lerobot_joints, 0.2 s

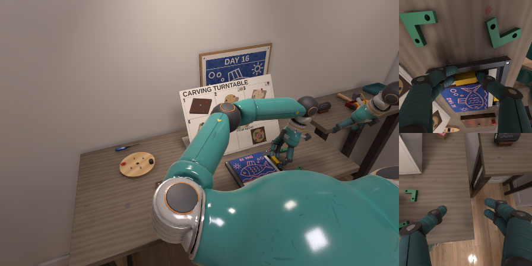R joints 86 120 -58 123 -83 53 -70, 486 -403 949, 49 7 -87, 23 -97 6, 70, tips 0 -44 146, 12 43 146, -12 43 147. L joints 126 6 -82 62 -81 101 -96, 436 -136 856, -5 27 -96, -100 -4 4, 38, tips 0 29 146, 12 -23 146, -12 -29 147. Torso joints 377. Base. Camera -184 195 1471, 80 -3 -59, -7 -100 -4
{"right_j1.pos": 86.1, "right_j2.pos": 119.7, "right_j3.pos": -58.3, "right_j4.pos": 123.2, "right_j5.pos": -83.0, "right_j6.pos": 53.3, "right_j7.pos": -70.3, "right_grip.pos": 55, "right_thumb_x.pos": 0.0, "right_thumb_y.pos": -43.8, "right_thumb_z.pos": 145.5, "right_index_x.pos": 11.5, "right_index_y.pos": 42.8, "right_index_z.pos": 146.5, "right_middle_x.pos": -11.5, "right_middle_y.pos": 42.8, "right_middle_z.pos": 146.5, "left_j1.pos": 126.3, "left_j2.pos": 5.8, "left_j3.pos": -81.8, "left_j4.pos": 61.7, "left_j5.pos": -81.2, "left_j6.pos": 101.0, "left_j7.pos": -95.6, "left_grip.pos": 30, "left_thumb_x.pos": 0.0, "left_thumb_y.pos": 29.3, "left_thumb_z.pos": 145.9, "left_index_x.pos": 11.5, "left_index_y.pos": -22.7, "left_index_z.pos": 145.8, "left_middle_x.pos": -11.5, "left_middle_y.pos": -28.8, "left_middle_z.pos": 147.0, "t1.pos": 376.6, "forward.pos": 0.0, "left.pos": 0.0, "turn_left.pos": 0.0}

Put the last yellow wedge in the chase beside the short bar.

{"right_j1.pos": 86.1, "right_j2.pos": 119.7, "right_j3.pos": -58.3, "right_j4.pos": 123.2, "right_j5.pos": -83.0, "right_j6.pos": 53.3, "right_j7.pos": -70.3, "right_grip.pos": 55, "right_thumb_x.pos": 0.0, "right_thumb_y.pos": -44.1, "right_thumb_z.pos": 145.5, "right_index_x.pos": 11.5, "right_index_y.pos": 42.6, "right_index_z.pos": 146.4, "right_middle_x.pos": -11.5, "right_middle_y.pos": 42.6, "right_middle_z.pos": 146.4, "left_j1.pos": 127.3, "left_j2.pos": 6.2, "left_j3.pos": -81.1, "left_j4.pos": 61.7, "left_j5.pos": -80.5, "left_j6.pos": 102.0, "left_j7.pos": -95.7, "left_grip.pos": 38, "left_thumb_x.pos": 0.0, "left_thumb_y.pos": 33.0, "left_thumb_z.pos": 145.9, "left_index_x.pos": 11.5, "left_index_y.pos": -31.1, "left_index_z.pos": 146.7, "left_middle_x.pos": -11.5, "left_middle_y.pos": -31.8, "left_middle_z.pos": 147.0, "t1.pos": 376.6, "forward.pos": 0.0, "left.pos": 0.0, "turn_left.pos": 0.0}
